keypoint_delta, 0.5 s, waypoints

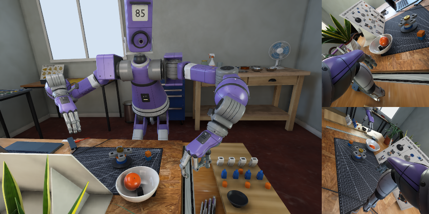R -408 308 711, -1 100 0, 63 1 -77, 96, tips 15 -12 123, 21 106 124, 4 106 125, -13 107 122. L 103 380 476, 0 100 1, 92 0 40, 72, tips 15 -3 125, 24 -91 126, 6 -90 125, -10 -41 66. Base. Camera 479, -1 32 95, 100 4 0

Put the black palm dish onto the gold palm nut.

R500500500t500500500i500500500m500500500r500500500 L607522444464501544534500451t500500500i500500500m500500500r500500499
